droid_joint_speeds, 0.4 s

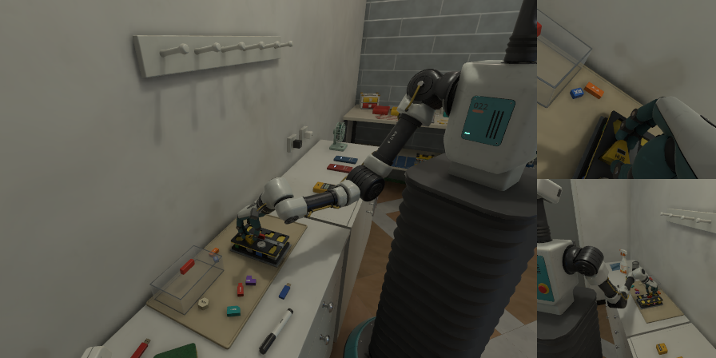R joints 23 11 72 -23 -77 63, 522 -414 897, 1 -1 -100, 44 -90 2, 21, tips 15 27 124, 24 65 126, 6 61 125, -10 43 56, -22 42 51. Torso joints 456. Base. Camera 859 262 1487, -47 -76 -45, -84 54 -3

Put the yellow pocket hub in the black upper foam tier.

[0.00, -0.01, -0.09, -0.03, 0.06, 0.06, 0.93, 0.001, 0.003, 0.000, 0.000, 0.000, 0.000, 0.000, 0.000, 0.000, 0.000, 0.000, 0.000, 0.000, 0.000, 0.000, 0.000, 0.000, 0.000, 0.000]
